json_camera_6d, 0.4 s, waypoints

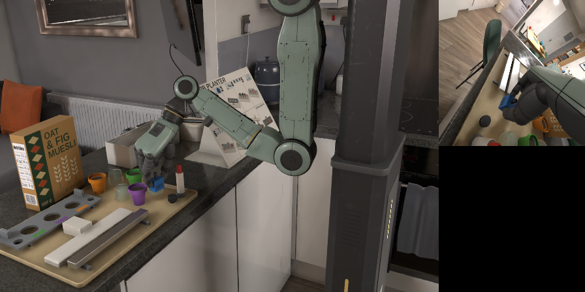R -177 91 1173, -9 88 46, -66 29 -70, 16, tips 20 31 148, 20 80 150, 8 52 77, -14 50 69. Base. Camera 603, -4 -93 -37
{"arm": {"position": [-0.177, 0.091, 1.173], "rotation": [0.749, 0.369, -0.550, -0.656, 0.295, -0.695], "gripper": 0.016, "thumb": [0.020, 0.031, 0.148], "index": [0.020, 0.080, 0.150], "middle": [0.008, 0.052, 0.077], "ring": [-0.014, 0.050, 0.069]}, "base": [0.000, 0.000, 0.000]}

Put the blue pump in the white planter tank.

{"arm": {"position": [-0.202, 0.048, 1.212], "rotation": [0.521, 0.448, -0.726, -0.852, 0.224, -0.473], "gripper": 0.002, "thumb": [0.022, 0.049, 0.143], "index": [0.023, 0.061, 0.145], "middle": [0.008, 0.053, 0.076], "ring": [-0.014, 0.051, 0.067]}, "base": [0.000, 0.000, 0.000]}
